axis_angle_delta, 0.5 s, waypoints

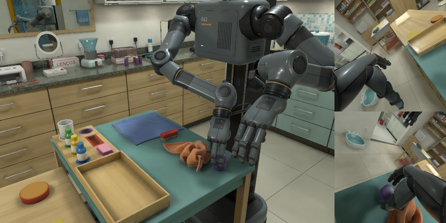R 369 265 49, 1 0 -100, 88 48 1, 59, tips 17 8 124, 27 84 125, 6 83 125, -13 40 66. L 459 436 203, 1 -1 -100, -99 -12 0, 96, tips 17 13 122, 29 -106 123, 6 -107 125, -18 -107 121. Base. Camera 969 755 544, -56 -73 -39, -79 61 -2

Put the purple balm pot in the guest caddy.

right position: 0.0 0.0 -1.0; gripper: 4.4; thumb: 0.0 0.7 0.0; index: 0.0 -0.9 0.0; middle: 0.0 -1.0 0.0; ring: 0.0 0.0 0.0
left position: 0.0 0.0 0.1
